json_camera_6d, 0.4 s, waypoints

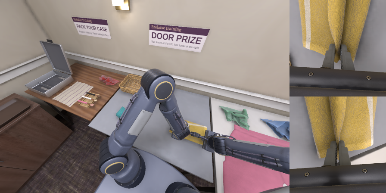R 399 288 660, 17 27 95, 32 -93 21, 4. L 224 238 706, 17 27 95, -32 92 -21, 11. Base. Camera 1519, 0 -67 -74
{"right": {"position": [0.399, 0.288, 0.660], "rotation": [-0.933, -0.265, 0.245, 0.317, -0.925, 0.208], "gripper": 0.004}, "left": {"position": [0.224, 0.238, 0.706], "rotation": [0.932, 0.268, -0.245, -0.320, 0.925, -0.207], "gripper": 0.011}, "base": [0.000, 0.000, 0.000]}

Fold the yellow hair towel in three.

{"right": {"position": [0.398, 0.287, 0.660], "rotation": [-0.933, -0.263, 0.246, 0.316, -0.926, 0.207], "gripper": 0.028}, "left": {"position": [0.223, 0.238, 0.706], "rotation": [0.932, 0.267, -0.245, -0.320, 0.925, -0.206], "gripper": 0.028}, "base": [0.000, 0.000, 0.000]}
